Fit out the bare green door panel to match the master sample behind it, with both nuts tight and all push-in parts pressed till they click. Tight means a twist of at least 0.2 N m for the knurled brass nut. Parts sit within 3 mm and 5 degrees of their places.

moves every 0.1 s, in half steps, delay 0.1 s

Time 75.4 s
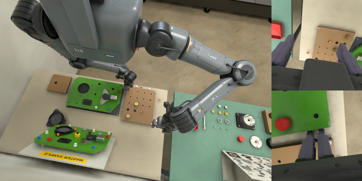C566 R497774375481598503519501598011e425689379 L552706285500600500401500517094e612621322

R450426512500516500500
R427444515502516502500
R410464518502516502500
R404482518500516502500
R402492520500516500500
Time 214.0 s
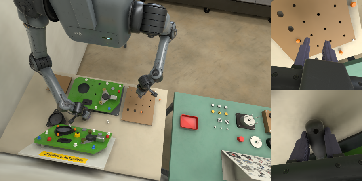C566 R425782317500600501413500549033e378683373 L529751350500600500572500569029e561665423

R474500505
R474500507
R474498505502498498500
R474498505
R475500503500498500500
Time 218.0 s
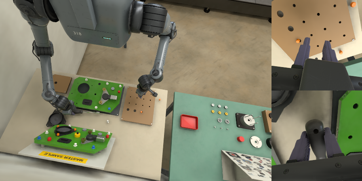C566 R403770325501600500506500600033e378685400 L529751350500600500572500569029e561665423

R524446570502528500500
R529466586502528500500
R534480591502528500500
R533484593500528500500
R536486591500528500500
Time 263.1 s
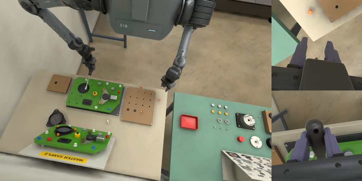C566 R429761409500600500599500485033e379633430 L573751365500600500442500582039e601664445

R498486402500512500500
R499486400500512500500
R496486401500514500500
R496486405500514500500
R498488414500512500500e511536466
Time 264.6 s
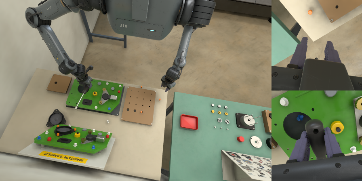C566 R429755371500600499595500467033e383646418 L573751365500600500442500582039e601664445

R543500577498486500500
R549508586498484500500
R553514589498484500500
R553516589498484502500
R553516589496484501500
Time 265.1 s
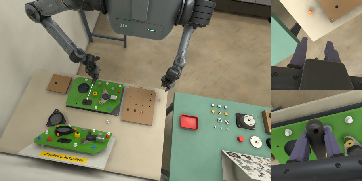C566 R443758394500600498598500482033e383644427 L573751365500600500442500582039e601664445

R553514589496484499500
R550514590498484500500
R550514590498482502500
R551516588496482501500
R549518586496484501500e538536531
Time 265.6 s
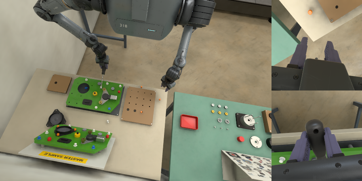C566 R457762419500600496600500498033e390650437 L573751365500600500442500582039e601664445

R550528584496484501500
R545542575498484500500
R533562556498486500500
R518574532498488502500
R509564514
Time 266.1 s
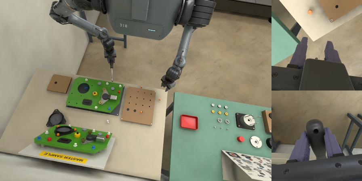C566 R467776437500600494599500513033e404661444 L573751365500600500442500582039e601664445

R504546499
R501524476
R503506456
R503498446
R504498444e492508478
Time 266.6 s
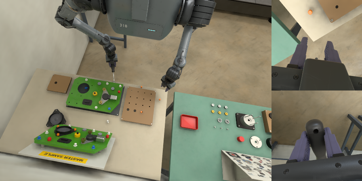C566 R468783431500600494599501513033e406665442 L573751365500600500442500582039e601664445

R505498446
R505500448
R507500448
R505500446
R505498446
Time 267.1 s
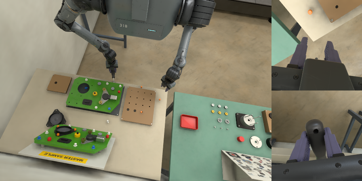C566 R470783415500600494599501513033e406668436 L573751365500600500442500582039e601664445

R505498448
R505500446
R505500450
R502498470e499506485
R500498490
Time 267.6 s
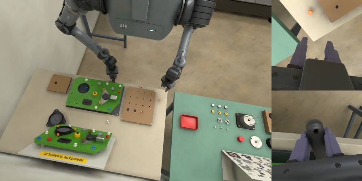C566 R471783402500600494599500513033e407670433 L573751365500600500442500582039e601664445

hold
hold
R495500503498504498500
R487500503498508500500
R483500505500510500500
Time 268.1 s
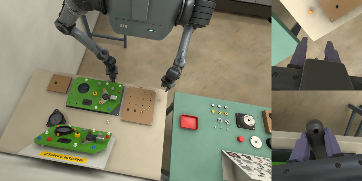C566 R470783402501600494599500511033e407670433 L573751365500600500442500582039e601664445

R485500503500510500500
R485500503500510500500
R485500503500510500500
R485500503500510500500
R485498503500510500500
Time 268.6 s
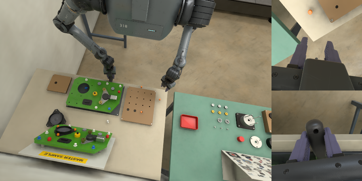C566 R466783403500600494600500501033e405668434 L573751365500600500442500582039e601664445

R485498503500510500500
R484500501498510500500
R483500503498508500500
R481500502500506500500
R477500501500504500500
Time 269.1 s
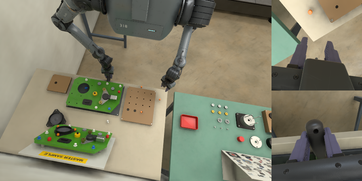C566 R461783404500600494600500492033e403665436 L573751365500600500442500582039e601664445

R475500501
R473500502500502500500
R473498502
R471498502
R473500502
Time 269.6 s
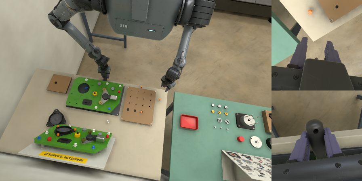C566 R454782404500600494600500490033e400662436 L573751365500600500442500582039e600664445

R473500502
R471500502
R471500502
R473500502
R473500502
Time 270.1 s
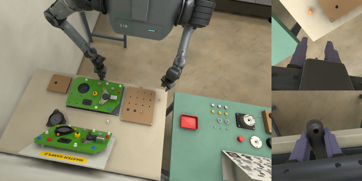C566 R446783405500600494600500490033e396658436 L573751365500600500442500582039e600664445

R471498500
R471498502
R473500502
R473500502
R471500502
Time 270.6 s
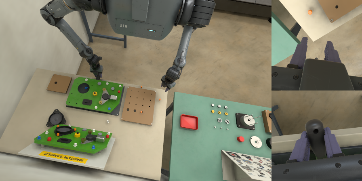C566 R438783405500600494600500490033e393654435 L573751365500600500442500582039e601664445

R473500502
R473498502
R471498502
R471500502
R473500502
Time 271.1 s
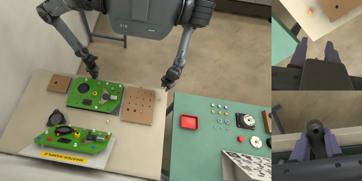C566 R431782406500600494600500490033e390651435 L573751365500600500442500582039e601664445

R473500502
R471500502
R473500502
R473498502
R471498502
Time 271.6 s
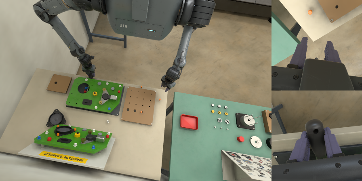C566 R423783407500600494600500491033e388648434 L573751365500600500442500582039e601664445

R471500502e490490488
R477500501e492492490
R500500498
R529500498
R544500497
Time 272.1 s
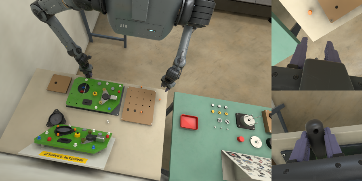C566 R420783407500600494600500490033e386646433 L573751365500600500442500582039e601664445

R541498500
R528498522
R517500546
R510500559
R510500559
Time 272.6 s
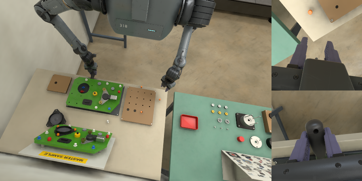C566 R428783413500600494600500490033e389649435 L573751365500600500442500582039e601664445

R511500555
R510498557
R508498559
R508500557
R512500558
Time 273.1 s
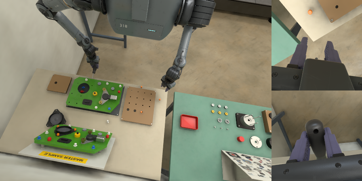C566 R431783430500600494600500490033e390647441 L573751365500600500442500582039e601664445

R512500558
R510500557
R509494553
R506466532
R501436504
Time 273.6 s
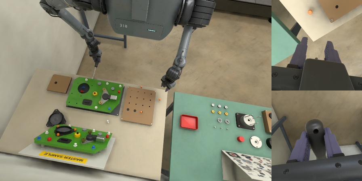C566 R434781445500600494600500490033e393647447 L573751366500600500442500582039e601664445

R501428467e461456473
R505436438502500500500
R510454414
R513472402
R511482398502500500500
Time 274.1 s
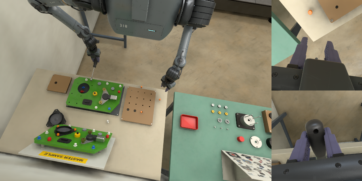C566 R436765428499600495600500490033e384637439 L573751365500600500442500582039e601664445

R510484396
R511484398
R511486398500500498500
R511486398502500498500
R510484396
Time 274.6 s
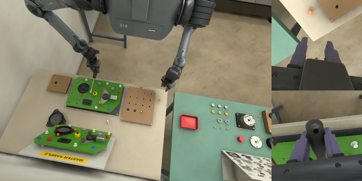C566 R439760399500600497600500490033e383642431 L573751365500600500442500582039e601664445

R511484398502500500500
R511486400
R511486402502500500500e526556454
R508486412
R505490446
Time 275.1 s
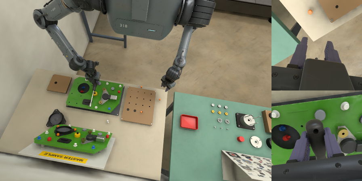C566 R442756372500600499599500490033e389656420 L573750365500600500442500582039e601664445

R503498484
R500500500500498500500
hold
hold
R501498484
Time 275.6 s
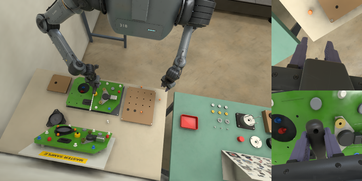C566 R442756370500600500600500491033e390657419 L573751365500600500442500582039e601664445

R505496468
R503496474
hold
hold
hold
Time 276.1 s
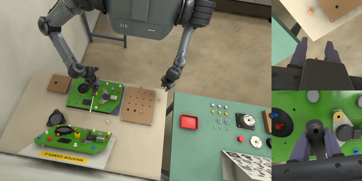C566 R442755365500600500600500491033e392660416 L573751365500600500442500582039e601664445

R533500491500502500500 L477500501
R565500481 L456500507
R587500474500502500500 L460498508
R594500473500504500500 L463500509
R596500471 L476500505
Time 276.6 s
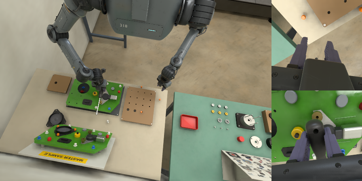C566 R457756361500600500599500489033e400669412 L565750367500600500442500582039e613664438

R598502472500502500500
R598502472500502500500e581546448
R598500472500502500500e568530429
R598498470498504500500e561516415 L498500500
R596500471e560506410
